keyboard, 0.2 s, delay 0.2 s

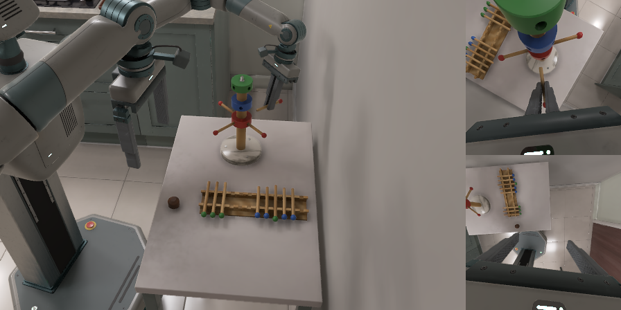R -170 599 675, 0 100 0, -30 0 -95, 128. L 122 916 1203, -21 97 -12, -54 -2 84, 8. Base. Camera 1082, 0 69 72, 100 0 0

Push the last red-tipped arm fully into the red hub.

L> a10 f1 s4 q1 x8
